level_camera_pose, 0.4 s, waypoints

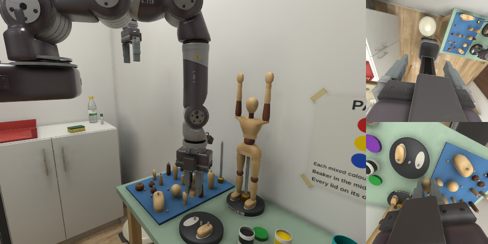R 30 315 526, -1 100 0, -92 -1 39, 21. L -228 -90 910, 0 100 0, 61 0 -79, 94. Base. Camera 400, 0 21 98, 100 0 0
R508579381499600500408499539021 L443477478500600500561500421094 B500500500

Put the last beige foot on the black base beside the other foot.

R505583370499600499433500575000
